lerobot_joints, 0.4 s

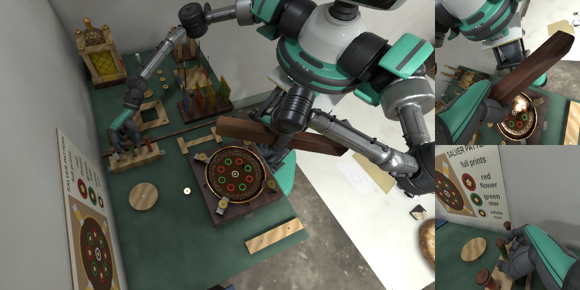R joints 63 54 -70 71 97 -24 32, 664 -270 93, 19 68 -71, 96 -28 -1, 20, tips 18 22 124, 21 76 125, 5 40 110, -10 38 59, -21 38 55. L joints 95 39 -73 101 113 -106 -82, 412 118 285, 25 17 -95, 83 47 30, 0, tips 17 -52 120, 21 -61 124, 4 -55 123, -12 -54 120, -27 -65 109. Torso joints 263. Base. Camera 755 188 805, -40 -31 -86, -71 70 8
{"right_j1.pos": 63.2, "right_j2.pos": 53.7, "right_j3.pos": -70.2, "right_j4.pos": 70.8, "right_j5.pos": 97.2, "right_j6.pos": -24.4, "right_j7.pos": 31.8, "right_grip.pos": 21, "right_thumb_x.pos": 18.3, "right_thumb_y.pos": 22.3, "right_thumb_z.pos": 124.3, "right_index_x.pos": 21.3, "right_index_y.pos": 75.5, "right_index_z.pos": 125.5, "right_middle_x.pos": 5.0, "right_middle_y.pos": 39.7, "right_middle_z.pos": 110.0, "right_ring_x.pos": -9.9, "right_ring_y.pos": 37.6, "right_ring_z.pos": 59.2, "right_little_x.pos": -21.1, "right_little_y.pos": 38.1, "right_little_z.pos": 54.6, "left_j1.pos": 95.4, "left_j2.pos": 39.5, "left_j3.pos": -73.1, "left_j4.pos": 101.2, "left_j5.pos": 113.3, "left_j6.pos": -106.0, "left_j7.pos": -81.7, "left_grip.pos": 0, "left_thumb_x.pos": 16.7, "left_thumb_y.pos": -51.7, "left_thumb_z.pos": 119.6, "left_index_x.pos": 20.7, "left_index_y.pos": -61.4, "left_index_z.pos": 124.4, "left_middle_x.pos": 4.0, "left_middle_y.pos": -54.9, "left_middle_z.pos": 122.6, "left_ring_x.pos": -11.6, "left_ring_y.pos": -54.3, "left_ring_z.pos": 119.8, "left_little_x.pos": -26.8, "left_little_y.pos": -65.2, "left_little_z.pos": 109.2, "t1.pos": 263.4, "forward.pos": 0.0, "left.pos": 0.0, "turn_left.pos": 0.0}

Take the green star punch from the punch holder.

{"right_j1.pos": 63.2, "right_j2.pos": 52.8, "right_j3.pos": -70.6, "right_j4.pos": 70.4, "right_j5.pos": 96.2, "right_j6.pos": -23.9, "right_j7.pos": 32.8, "right_grip.pos": 21, "right_thumb_x.pos": 18.2, "right_thumb_y.pos": 21.5, "right_thumb_z.pos": 124.1, "right_index_x.pos": 21.4, "right_index_y.pos": 75.1, "right_index_z.pos": 125.1, "right_middle_x.pos": 5.0, "right_middle_y.pos": 39.8, "right_middle_z.pos": 110.1, "right_ring_x.pos": -10.0, "right_ring_y.pos": 37.5, "right_ring_z.pos": 58.8, "right_little_x.pos": -21.1, "right_little_y.pos": 38.4, "right_little_z.pos": 55.6, "left_j1.pos": 95.5, "left_j2.pos": 39.5, "left_j3.pos": -73.0, "left_j4.pos": 101.1, "left_j5.pos": 113.5, "left_j6.pos": -106.0, "left_j7.pos": -81.7, "left_grip.pos": 0, "left_thumb_x.pos": 17.7, "left_thumb_y.pos": -66.0, "left_thumb_z.pos": 112.4, "left_index_x.pos": 20.5, "left_index_y.pos": -47.8, "left_index_z.pos": 119.5, "left_middle_x.pos": 4.0, "left_middle_y.pos": -54.6, "left_middle_z.pos": 122.5, "left_ring_x.pos": -11.5, "left_ring_y.pos": -53.8, "left_ring_z.pos": 119.6, "left_little_x.pos": -26.4, "left_little_y.pos": -62.8, "left_little_z.pos": 108.3, "t1.pos": 263.5, "forward.pos": -0.1, "left.pos": -0.1, "turn_left.pos": 0.0}
